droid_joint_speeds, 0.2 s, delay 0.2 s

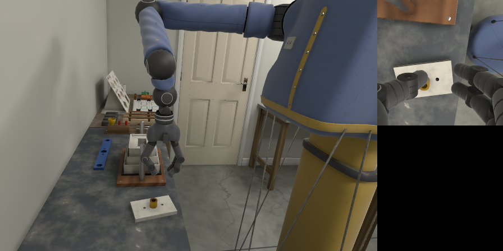R joints 91 21 -115 117 -67 -9 3, 570 -16 123, -3 -1 -100, -100 -1 3, 34, tips 0 -29 176, 15 28 179, -15 28 178. Torso joints 894. Camera 671 725 551, -22 -92 -33, -97 20 9

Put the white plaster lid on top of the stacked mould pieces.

[-0.11, -0.17, -0.07, -0.26, 0.07, -0.07, -0.08, 0.77, 0.000, 0.000, 0.000, 0.000, 0.000, 0.000, 0.000, 0.000, 0.000, 0.018]
